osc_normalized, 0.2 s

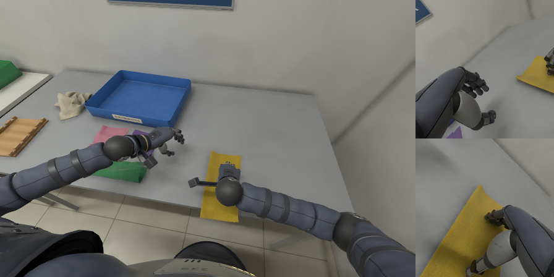R 401 2 15, 2 0 -100, 100 1 2, 96, tips 16 -11 124, 21 104 125, 4 104 125, -13 105 122, -28 100 105. L 470 197 110, 23 -26 -94, -85 40 -33, 40, tips 15 -19 124, 21 -74 125, 4 -74 125, -13 -75 122, -28 -77 109. Base. Head 10 52. Camera 125 13 642, 60 11 -79, 17 -98 0

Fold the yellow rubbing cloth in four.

[0.000, 0.005, 0.027, 0.000, 0.000, 0.000, -0.99, 0.001, 0.006, 0.001, 0.000, 0.000, 0.000, 0.000, 0.000, 0.000, 0.000, 0.000, 0.000, 0.000, 0.000, 0.000, -0.184, -0.016, -0.024, -0.008, -0.077, -0.042, 0.16, 0.000, 0.000, 0.000, 0.000, -0.006, 0.000, 0.000, 0.000, 0.000, 0.000, -0.006, 0.000, 0.000, 0.000, 0.000, 0.000, 0.000, 0.000, 0.000, 0.000]
